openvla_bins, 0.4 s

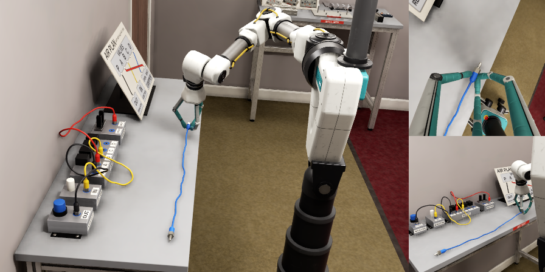R -50 -34 1854, -8 69 72, 99 16 -4, 8, tips 0 -20 198, 5 3 198, -3 4 198. Base. Camera 894, 7 -88 -47

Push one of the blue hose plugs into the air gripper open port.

77 93 84 75 166 207 0 128 128 128 128 128 128 127 128 128 128 128 128
